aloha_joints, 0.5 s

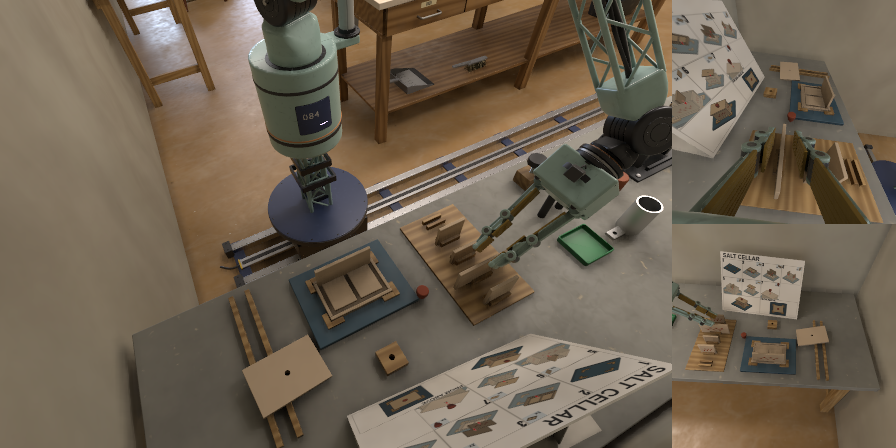R joints -24 60 81 132 -72 -37, 869 104 915, 0 -77 -64, -100 0 0, 36. Torso joints 155. Camera 1120 -336 1575, -57 21 -79, 43 90 -7
[-0.411, 1.047, 1.420, 2.300, -1.259, -0.643, 0.21, 0.155]

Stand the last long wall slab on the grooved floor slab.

[-0.411, 1.088, 1.411, 2.292, -1.237, -0.618, 0.21, 0.155]
